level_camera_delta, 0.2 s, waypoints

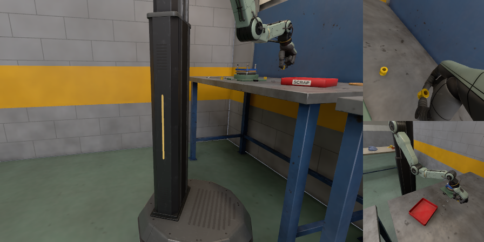R 653 6 1331, 0 100 -1, 76 1 65, 6, tips 22 37 129, 24 71 130, 8 54 76, -13 51 67. Base. Camera 942, 0 26 97, 100 -1 0

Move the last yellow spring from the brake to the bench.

R494527535501494499494t501507497i501493496m500500500r500500500 B500500500
